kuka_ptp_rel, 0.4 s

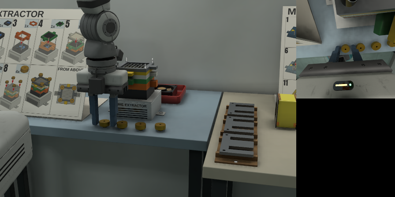R joints 44 28 138 -1 15 -31, 312 -240 818, 0 0 -100, -20 -98 0, 35. Torso joints 483. Base. Camera -553 -398 1141, 95 6 -30, 6 -100 -1

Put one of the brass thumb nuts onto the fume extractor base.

PTP_REL {A1 -0.02, A2 0.42, A3 -0.08, A4 -0.03, A5 -0.30, A6 0.06}
GRIP(0.0)
